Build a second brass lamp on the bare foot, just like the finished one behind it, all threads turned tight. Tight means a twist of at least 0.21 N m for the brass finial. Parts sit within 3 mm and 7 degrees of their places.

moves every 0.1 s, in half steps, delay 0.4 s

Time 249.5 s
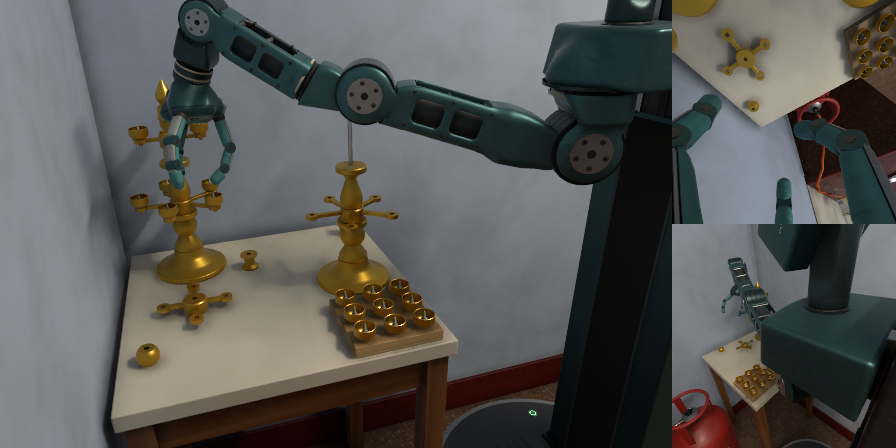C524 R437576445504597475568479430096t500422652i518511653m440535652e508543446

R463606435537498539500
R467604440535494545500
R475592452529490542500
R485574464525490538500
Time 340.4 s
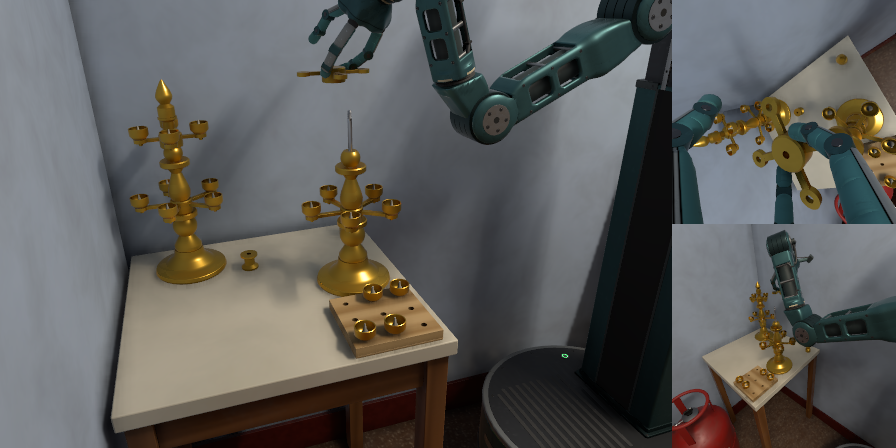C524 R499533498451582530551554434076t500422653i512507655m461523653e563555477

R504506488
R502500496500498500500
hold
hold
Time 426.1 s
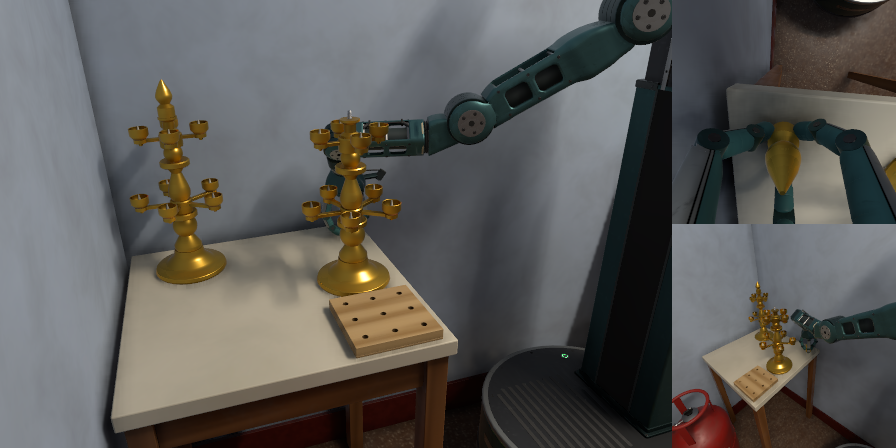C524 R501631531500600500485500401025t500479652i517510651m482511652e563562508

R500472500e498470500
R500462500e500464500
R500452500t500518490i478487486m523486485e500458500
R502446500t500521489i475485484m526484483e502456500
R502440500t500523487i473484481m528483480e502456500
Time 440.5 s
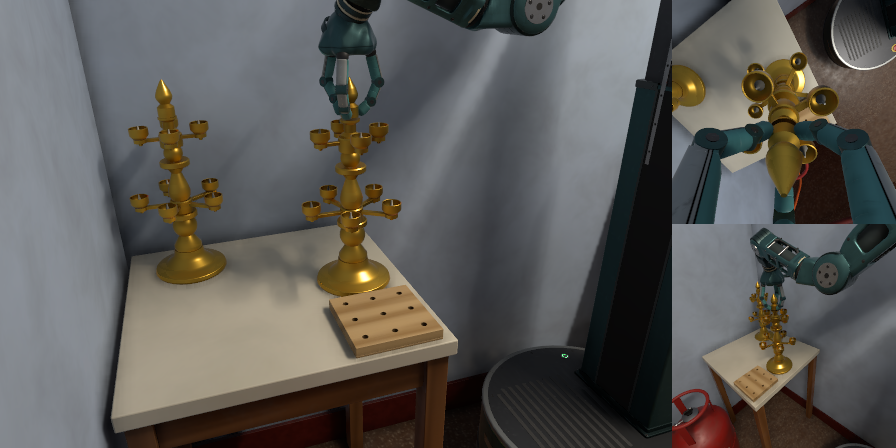C524 R503549478500600499548500412026t500478651i518510651m482511652e575507483

R502500502500530500500t500511495i486491493m515491492
Rt500510496i487492494m513492493
Rt500508496i489493495m512493494
Rt500510496i487492494m513492493
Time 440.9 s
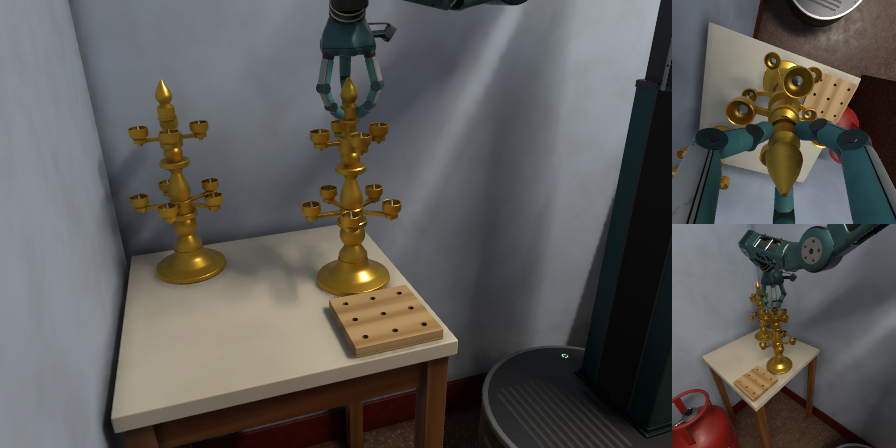C524 R503549478500600500498500400025t500479651i518510651m482510651e566496480

Rt500508497i490494495m511493495
R502498502500496500500t500503499i496498499m504498499
R500498502500488500500t500499500i501500500m499500500
R500498502498470500500t500499500i501501500
R500498500498448500500t500498500i501501500m499501500
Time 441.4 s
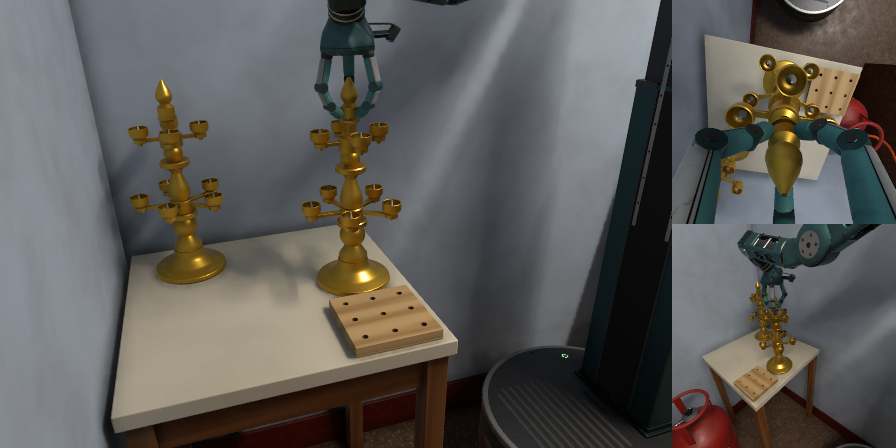C524 R503549478500600500495500400026t500479651i518510651m482510651e565495480

R502498500500420500500t500497500i501501500m498501500
R502500500500400502500i501501499m499501499
R502500500500392502500t500499500
R500500500500392500500t500499500i502501500m498501500
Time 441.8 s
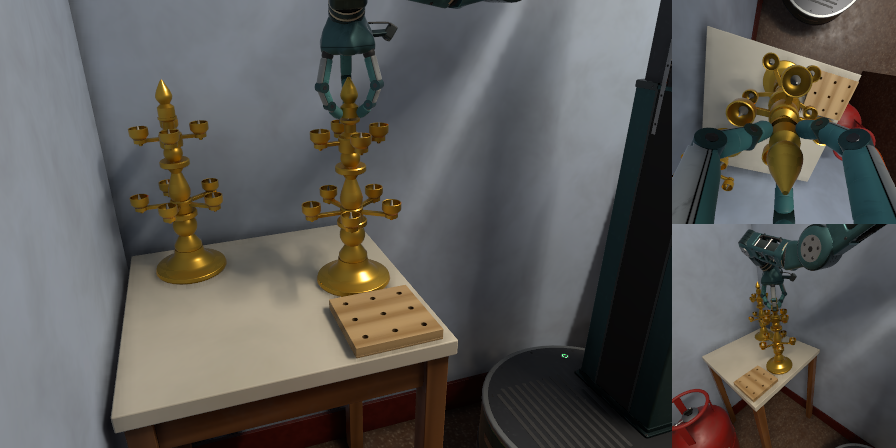C524 R503549478501600500515500401030t500477652i520512652m480512652e568499480

R500500502500392500500t500498501i502501501m498501501
R500500502500396500500i502501501m498501501
R500500502500416502500
R500500500500444502500t500499500m499501500
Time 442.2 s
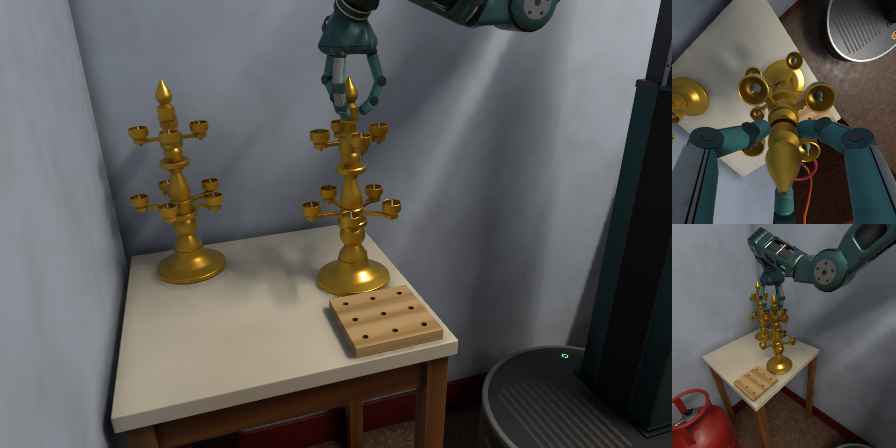C524 R503549478500600500577500437034t500475652i522512651m478512651e577510484

R500500500500472500500
hold
R500500500500498500500
hold
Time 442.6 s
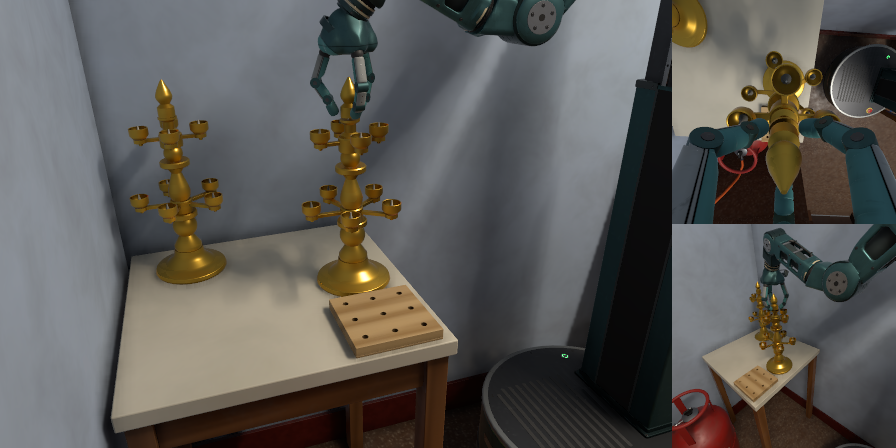C524 R503548478500600500600500491037t500473652i523513652m477513652e581515489

hold
R500500502498504500500t500503500i499499500m502499500
R500500502498512500500t500508500i494496500m507496500
R500500500500530498500t500512500i491495500m510494500
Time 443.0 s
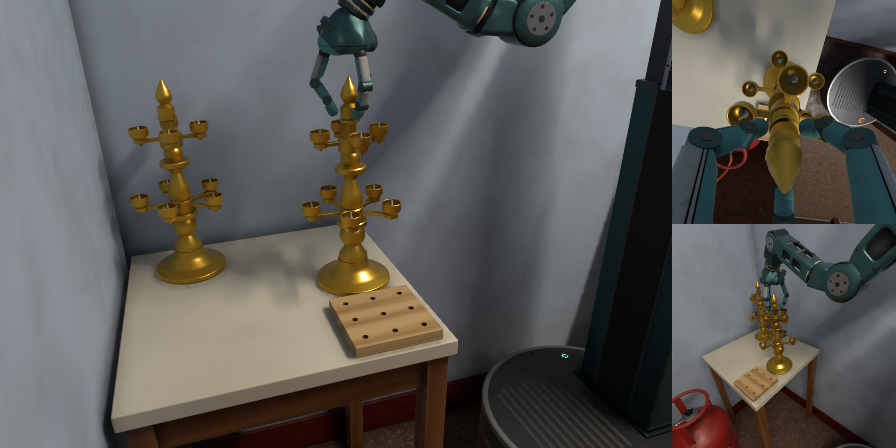C524 R503549478500600500600500496038t500472652i523513652m476514652e581515490

R500500498500552498500t500503500i498499500m502499500
R502502500500578500500t500504497i496498497m505497496
R502504500502596500500t500507495i491495494m511494493
R500500498502606500500t500512494i486492493m515491492
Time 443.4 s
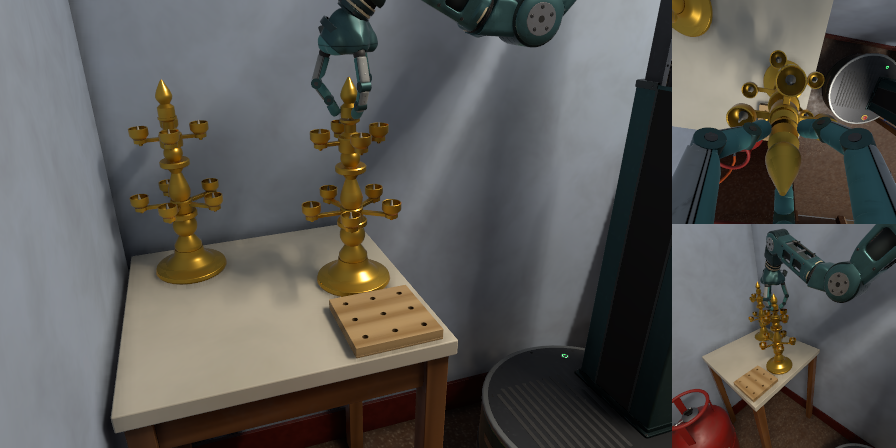C524 R503548478500600499599500486028t500478653i519511652m480511653e581515489

R500500498500608500500t500512495i486492493m516491492
R498500498500610500500t500513494i486492492m517490491
R498500500500604500500
R498500500502582500500t500512494
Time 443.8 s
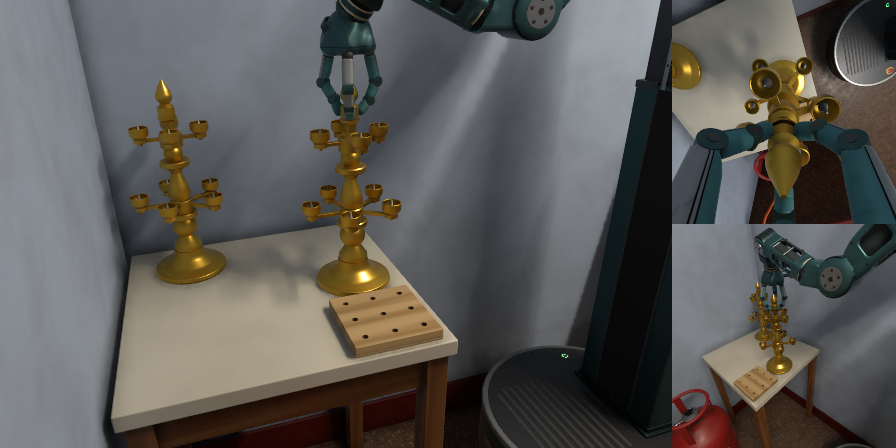C524 R503549478500600500564500423025t500479651i517510651m481511651e577510484

R498498500500556500500
R498498500500530500500
hold
hold
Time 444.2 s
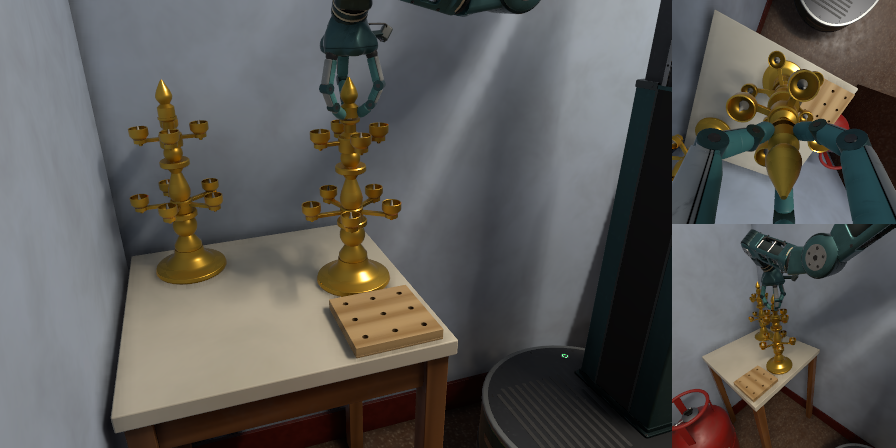C524 R504549478500600500509500400025t500480651i517510651m481511651e568498480

hold
R498498500500496500500t500506497i493496496m509495496
R498498500500490500500t500501500i499500500m501500500
R498496500500470500500t500499500i501500500m499500500
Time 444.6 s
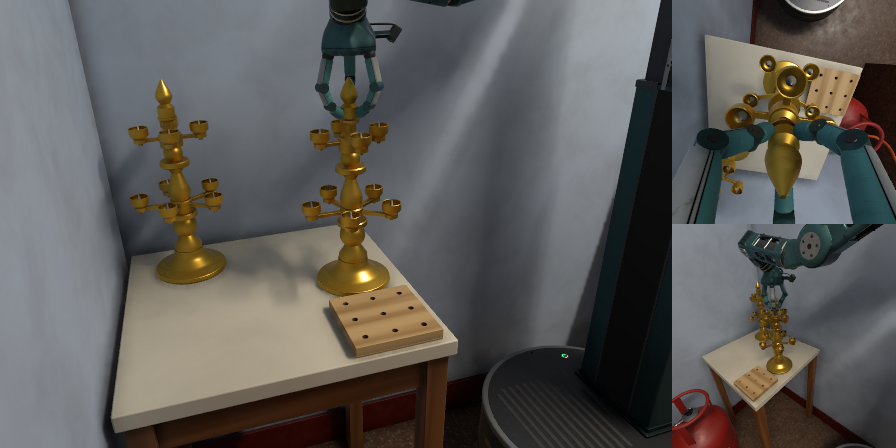C524 R504549478500600500496500400025t500480651i517510651m481511651e566495480

R498496500498448500500t500499500i501501500m499501500
R500500500498422500500t500498499i501501499m498501499
R502502500500402500500m498501500
R502502500500392500500i501501500
R502500502500392500500t500499500
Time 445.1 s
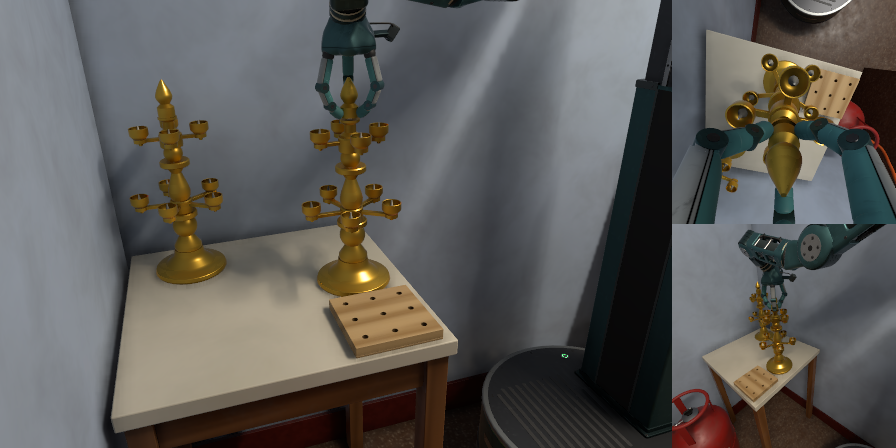C524 R503549478500600500516500401029t500477652i520511651m480511652e568499480

R500500502500392500500
R500500502500396502500
R500500502500416502500t500499500
R500500502500444500500t500498501i502501501m498501501
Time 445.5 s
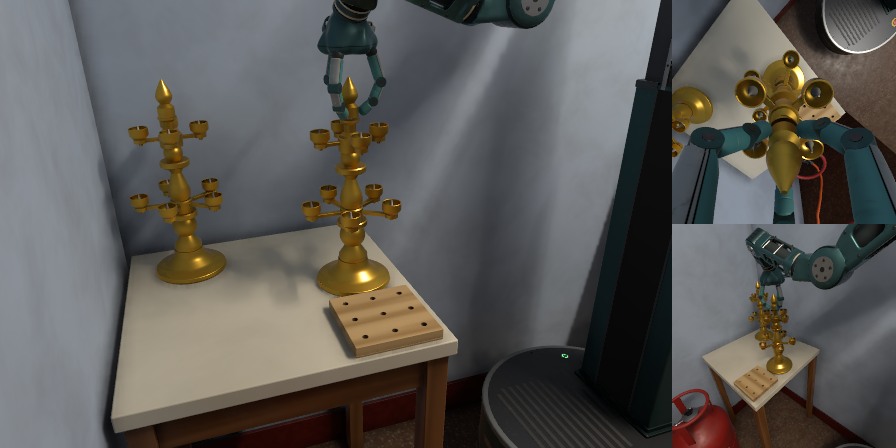C524 R503549478500600500571499430032t500476651i521512651m479512651e577510485

R500500500500472500500t500497501
R500500500500490500500i502501501
R502502500m499501500
hold
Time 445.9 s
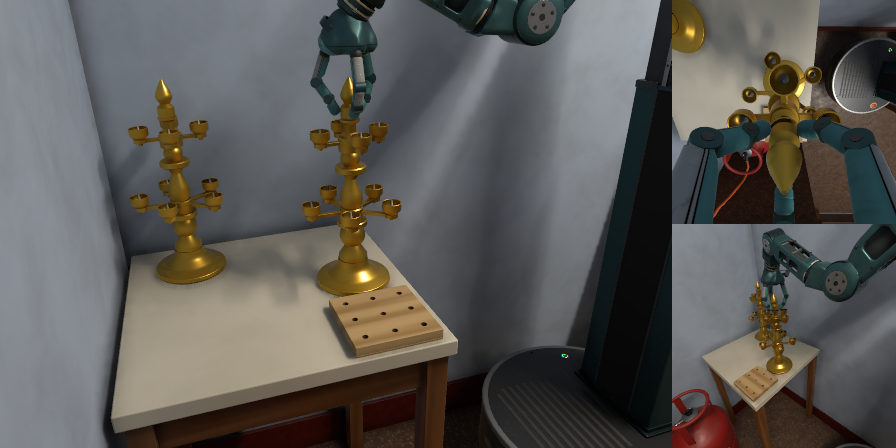C524 R503549478500600500599500488033t500475651i521512651m478512652e581515490

Ri501501500
hold
R500500500500502500500t500505500i496497500m505497500
R500500500500506500500t500510500i490494500m509495500
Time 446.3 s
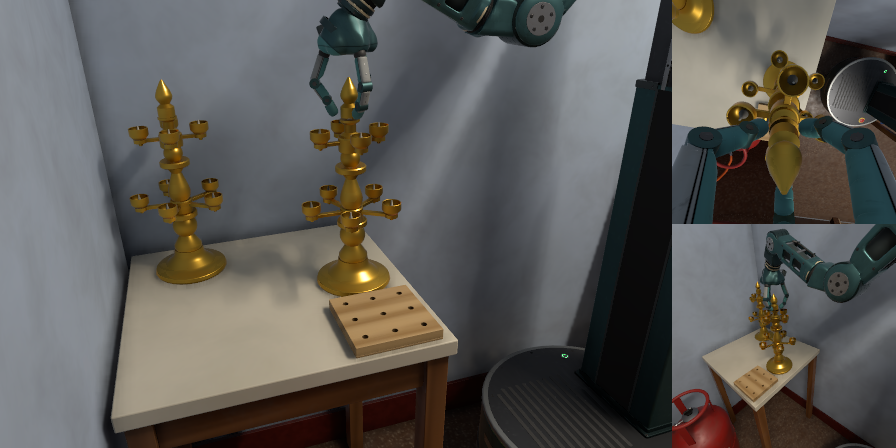C524 R503549478500600500600500496038t500473652i523513652m476514652e581515490

R500500500500518500500t500511500m510494500
R500500500500540500500t500501500i498499499m503498499
R500502500500566498500t500505496i491495494m510494494
R500502500500588498500t500512493i484491490m517490489
R500500500500602500500t500514493i483490490m518490489
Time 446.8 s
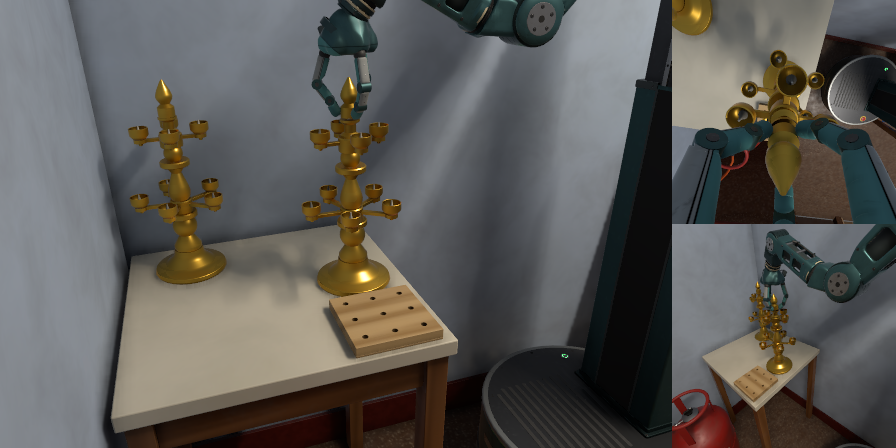C524 R503548478500600500599500487027t500479653i519511654m481511654e581515490

R500500498502608500500t500513494i484491491
R498500498502610500500
R498500500502610500500
R498500500500596500500
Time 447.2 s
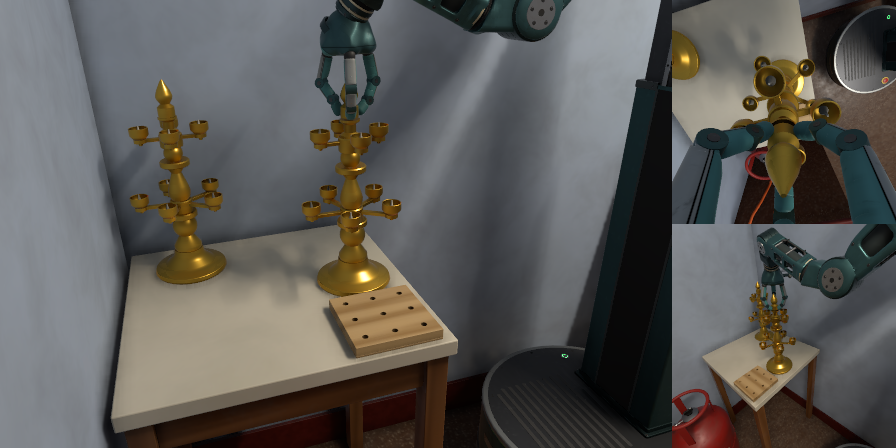C524 R503549478501600499578499438025t500479651i518510651m482511652e578511485

R498500500500570500500
R498500502500542500500
hold
hold
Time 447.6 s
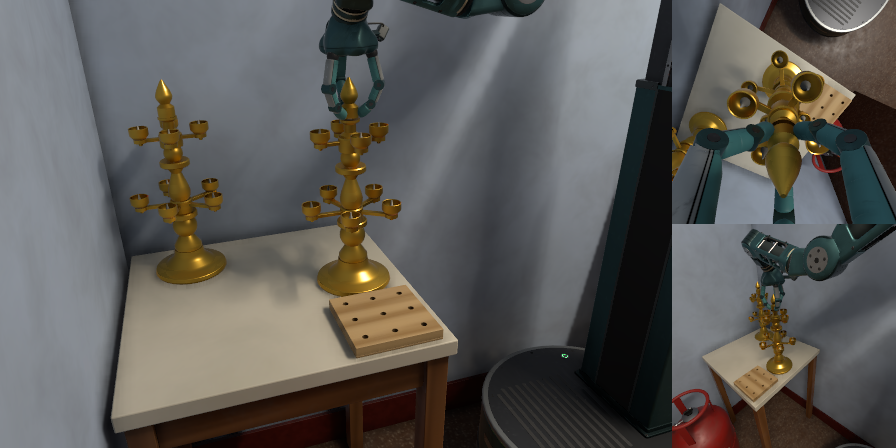C524 R503549478500600500514500401025t500480651i518510651m482511652e568499480

hold
R498498502500496500500t500506497i492495496m509495496
R498498502500490500500t500501500i499500500m501500500
R498498500500470500500t500499500i501500500m499500500
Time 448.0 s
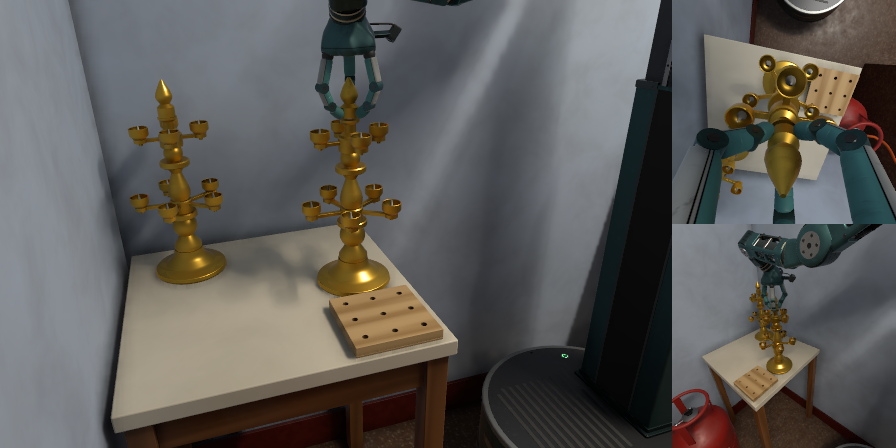C524 R503549478500600500496500400025t500480651i518510651m482511652e566495480

R498498500498448502500t500498500i501501500m499501500
R500498500498422500500t500498499i501501499m498501499
R502500500500402500500t500498500i501501500m498501500
R502500500500392500500t500498500i502501500m498501500
R502502500500390502500t500499500
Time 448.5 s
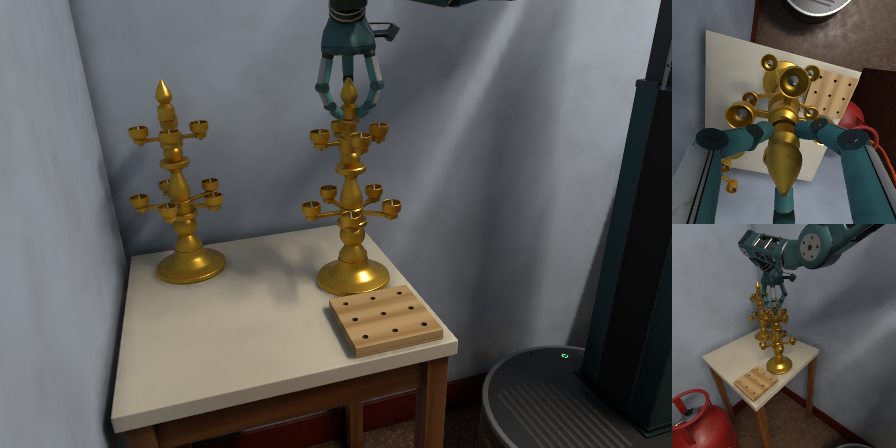C524 R503549478500600500516500401029t500477652i520511652m480511652e568499480

R500500502500392502500t500499500i502501500m498501500
R500500502500396500500t500498500i502501500
R500500502500418500500t500498501
R500500500500444500500t500498501i501501501m499501501
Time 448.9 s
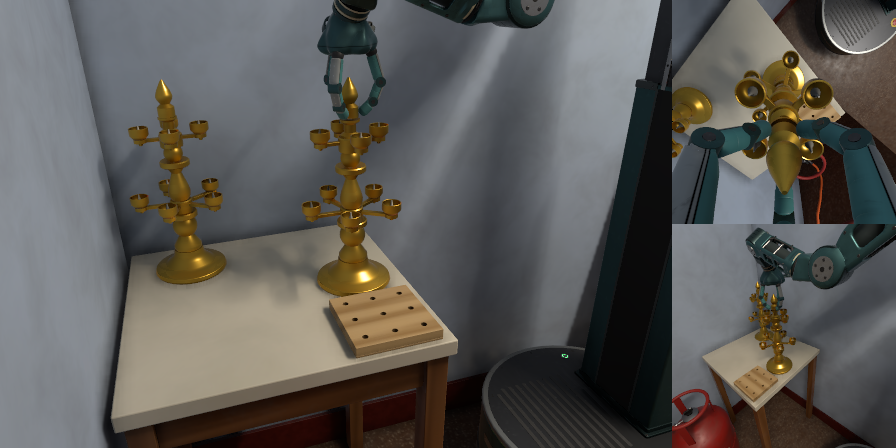C524 R503549478501600500571499430033t500475651i521512652m478513652e577511485

R500500500500470500500
hold
hold
hold
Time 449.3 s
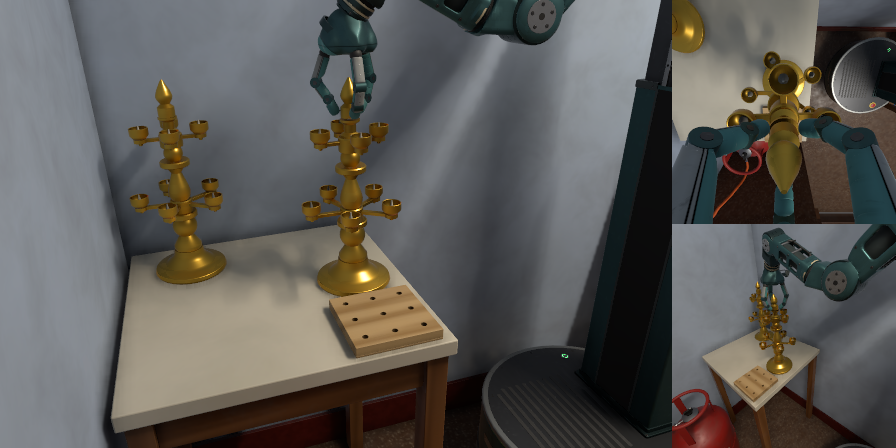C524 R503549478500600500600500491038t500473652i523513652m477514652e581515489

hold
R500500500500504500500t500502500i497498500m503498500
R500500500500510500500t500508500i492495500m508496500
R500500500500530500500t500512500i490494500m511494500
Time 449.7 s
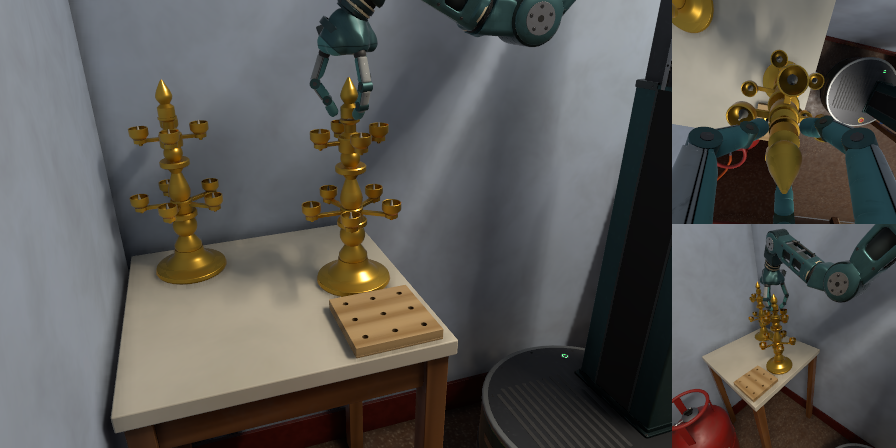C524 R503549478500600500600500496039t500473652i524514653m476514653e581515490

R500502500500552500500t500502499i496498498m504498498
R500502500500578500500t500505497i491495495m509495495
R500504498500598500500t500511494i484491490m516491490
R498500500502606500500t500514493i482490490m519489489
R498500500502608500500m518490490
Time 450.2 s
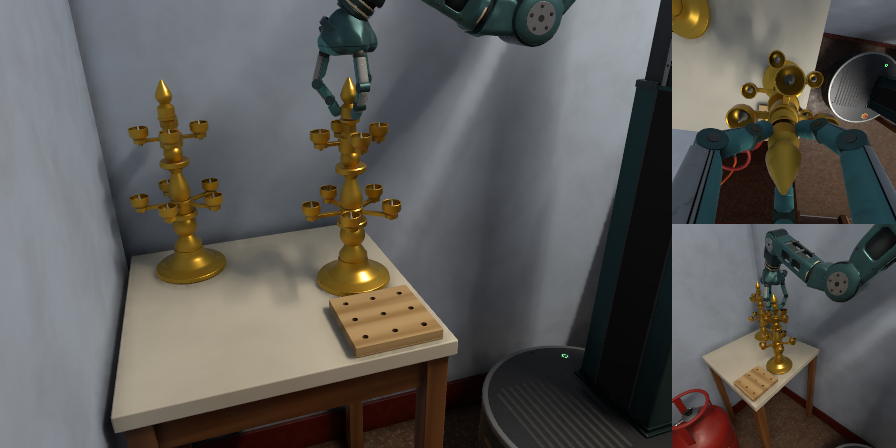C524 R503549478500600500597500476027t500479653i519511654m481511654e580514488

R498500500500610500500
R498500500500606500500m517490491
R498500502500584500500i484490491
R498500502500556500500
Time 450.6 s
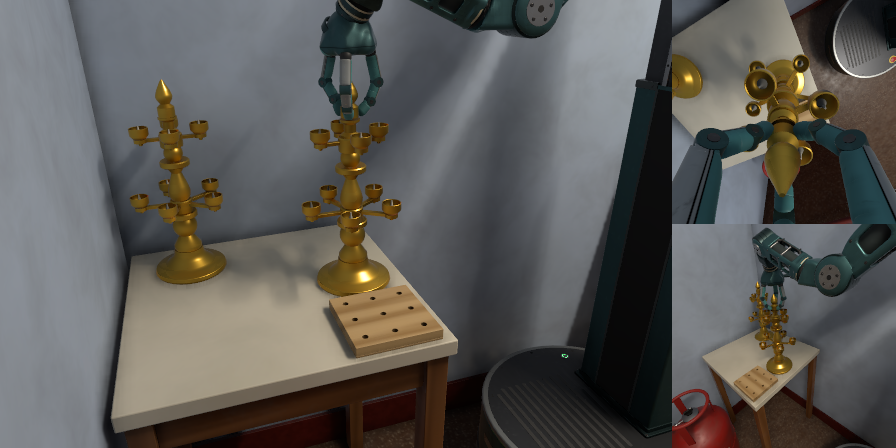C524 R504549478500600500565500424025t500479652i517510652m482510652e575507483

R498500502500530500500
hold
hold
hold
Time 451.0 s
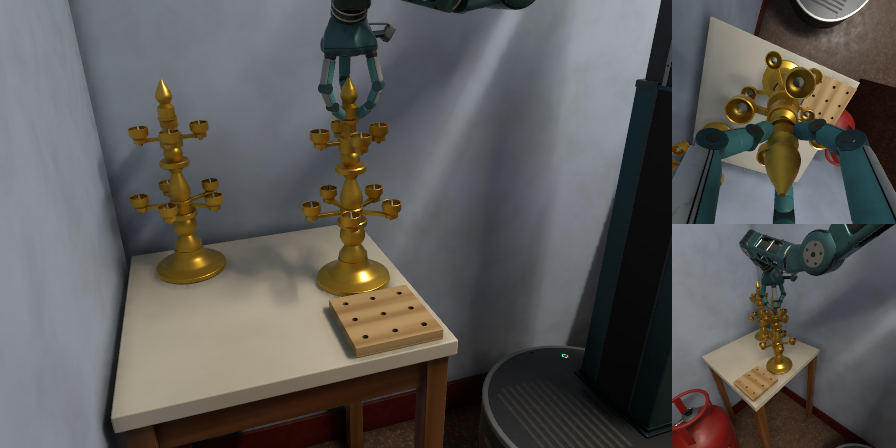C524 R503549478500600500501500400025t500479651i517510652m482510652e567497480

R498498504500496500500t500507497i492495496m509495496
R498498504500488500500t500499500i499500500m501500500
R498498502498470500500i501500500m499500500
R498498502498448500500t500498500i501500500m499501500
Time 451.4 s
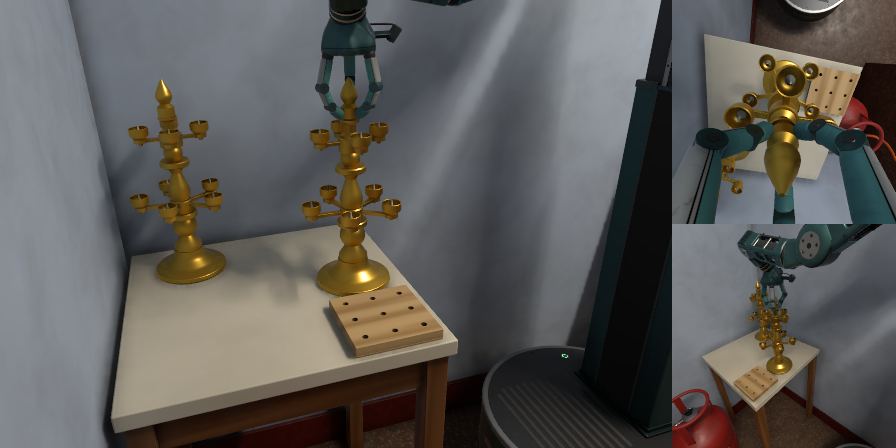C524 R503549478500600500495500400025t500479651i517510652m482510652e566495480

R500500502498420500500t500498500i501500500m498501500
R500500500500400500500t500498500i501501499m498501500
R502500500500392500500t500498500i502501499m498501500
R502500500500392500500t500499500
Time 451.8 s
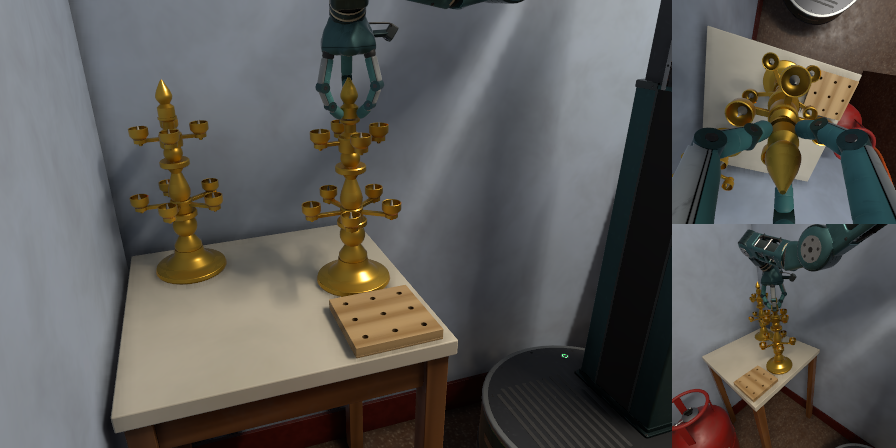C524 R503549478500600500522500402030t500477652i520512653m480511652e568499480

R502500502500392500500t500499500i502501500m498501500
R500500502500396502500t500499500i502501500m498501500
R498500502500418502500t500498501i502501501
R500500502500444500500
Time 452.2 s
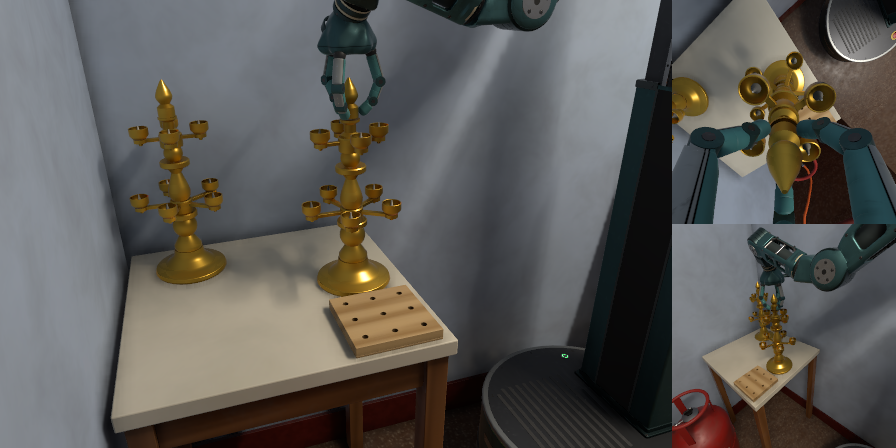C524 R503549478501600500577499437034t500475652i522512652m478512652e577510484

R500500500500470500500
hold
hold
Rm499500500
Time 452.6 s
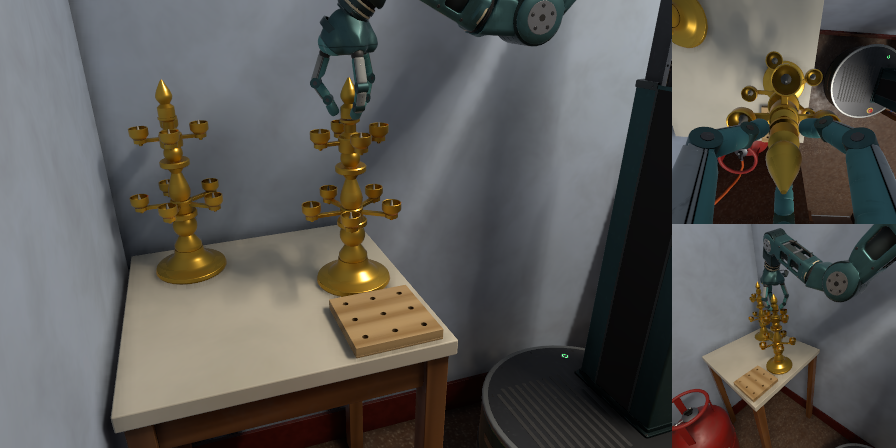C524 R503549478500600500600500494038t500473653i524514652m477513652e581515489

Rt500503500i497498500m502499500
R500500502498504500500t500509500i492496500m507496500
R500500500500510500500t500512500i489494500m510494500
R500500500500530500500t500502499i497498499m502499499
R500502500500552498500t500505496i492496495m508495495
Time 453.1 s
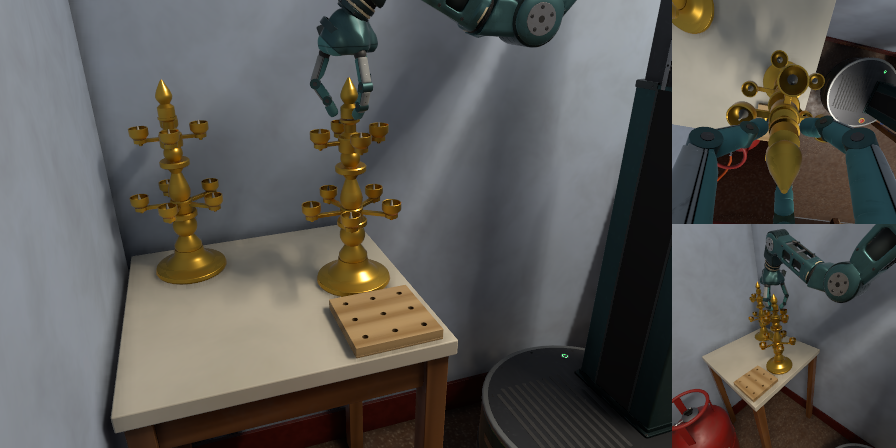C524 R503549478500600500600500496039t500473653i524514653m476514652e581515490

R500504500500578498500t500511493i485492491m515491491
R500502498500598500500t500515493i483490490m518489490
R500500500502608500500
R498500500502608500500m517490491
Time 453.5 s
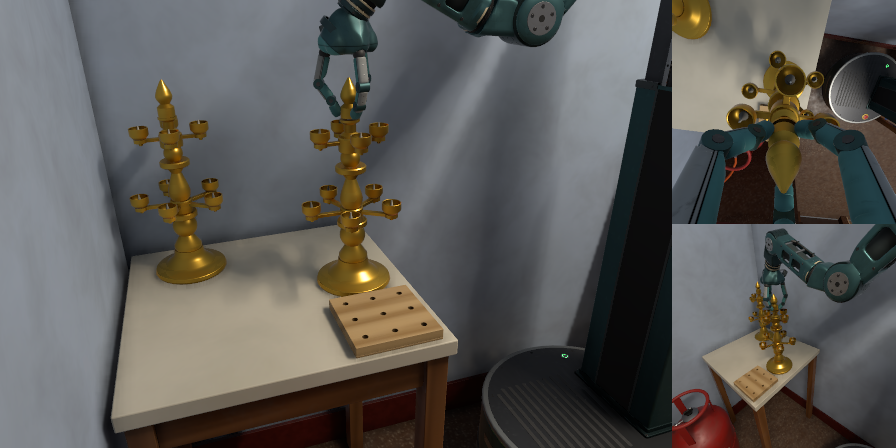C524 R503549478500600500597500476027t500478652i518510652m480511652e580514488

R498500500500608500500
R498500500500604500500
R498500502500584500500
R498500502502558500500
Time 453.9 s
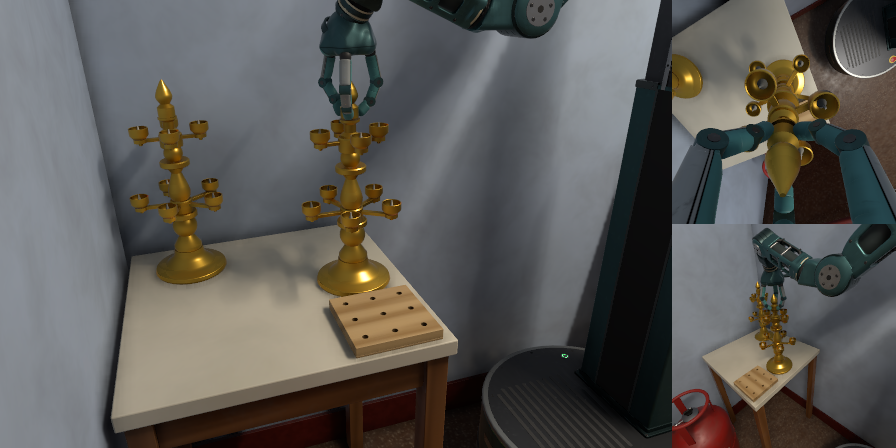C524 R503549478500600500557500418025t500479652i517510651m481511651e574507483

R498500502500530500500
hold
hold
R498500502500496500500t500510496i488493494m513492494
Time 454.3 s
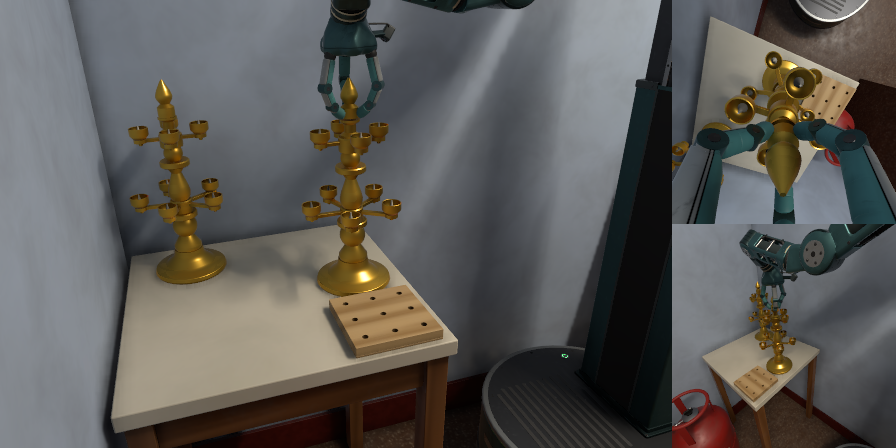C524 R503549478500600500500500400025t500479652i517510651m481511651e566496480

R498498502500488500500t500503499i496497498m504497498
R498498502500470500500t500499500i501500500m499500500
R498498502500448500500t500499500
R500498502498422500500t500498500i501500500m499501500
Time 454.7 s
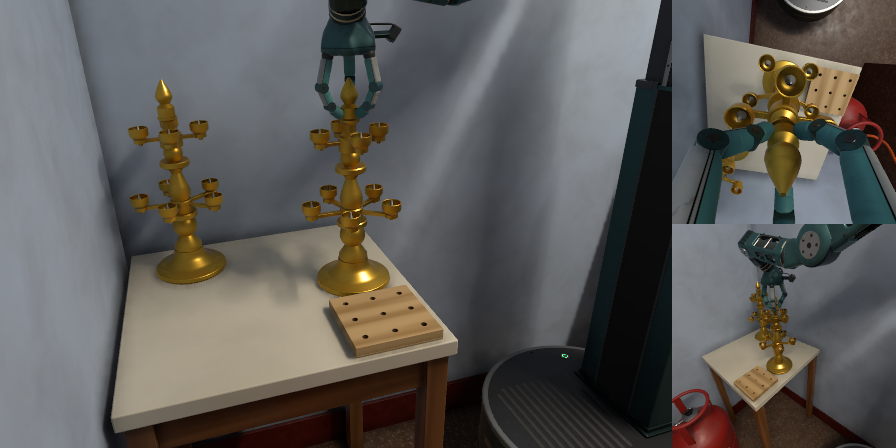C524 R503549478500600500496500400025t500479652i517510652m481511651e566495480

R502500502498402500500t500498500i501500500m498501500
R502500500500392502500t500497499i501501499m497502500
R500500500500390502500
R500500500500392500500t500499500i502501500
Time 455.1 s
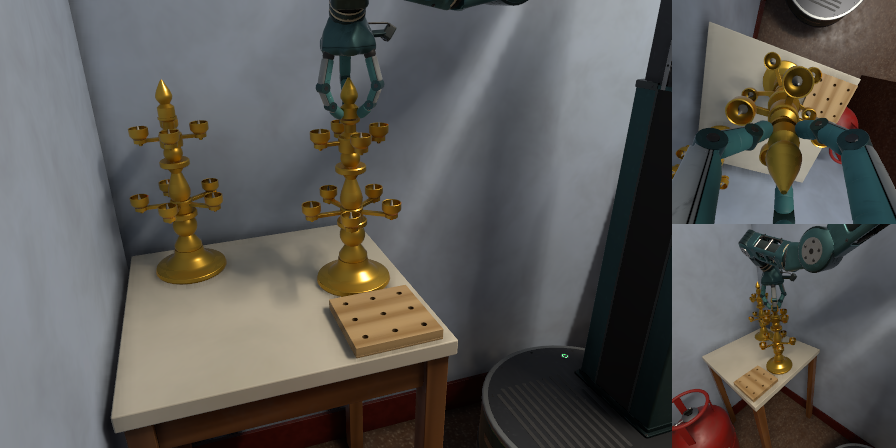C524 R503549478501600500522500402029t500477652i520512652m480511652e570502481

R500500500500396500500t500499501i502501501
R500500502500416502500t500499501i502501501
R500502502500444502500t500498501m499501501
R500500502500472500500i502501500
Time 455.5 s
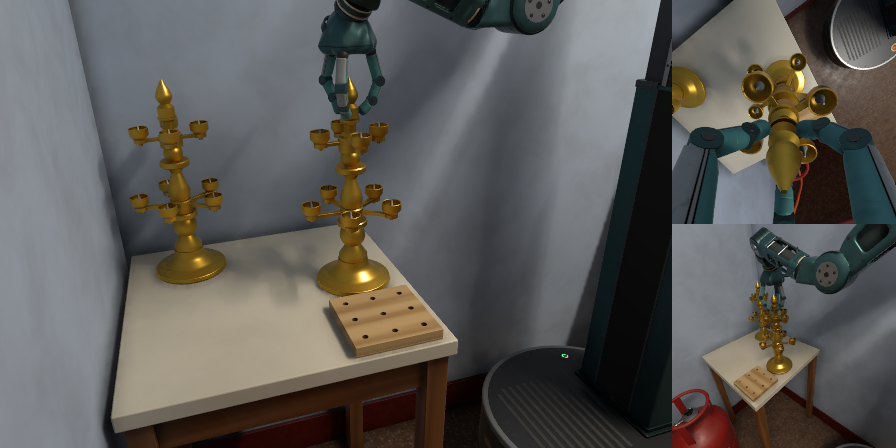C524 R503549478501600500588499453035t500474651i521512652m477513652e579512486

Rt500499500
R500500500
R500502500500500500500
hold
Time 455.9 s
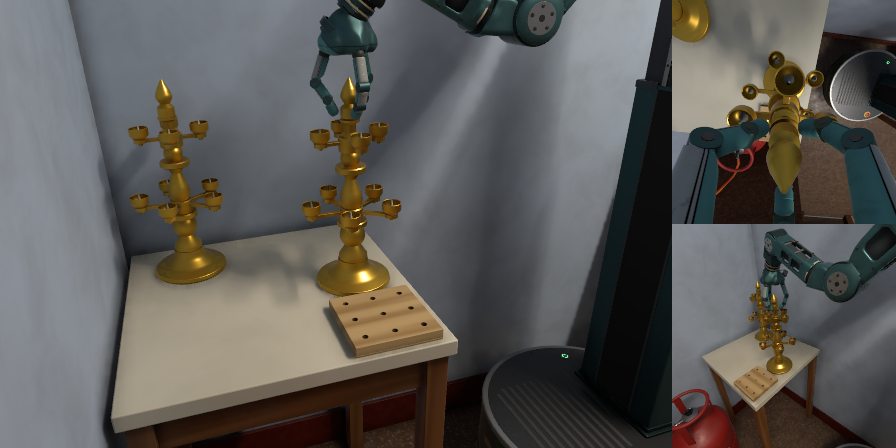C524 R503549478500600500600500494037t500473653i523513652m477514652e581515490

hold
R502500500500504500500t500503500i498499500m503498500
R502500500500510500500t500508500i493496500m508496500
R500500498500530500500t500512500i490494500m511494500
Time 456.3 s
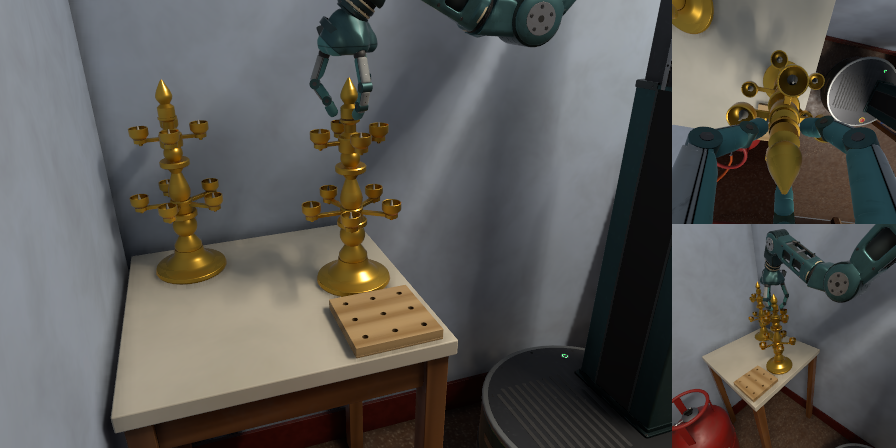C524 R503549478500600500600500496039t500472652i524514652m476514653e581515490

R500500498500552500500t500503500i497499500m501499499
R500500500500578498500t500502497i497498497m506496495
R502502500500596498500t500506495i492495494m511494493
R500500500500608500500t500509495i490494494m512493494
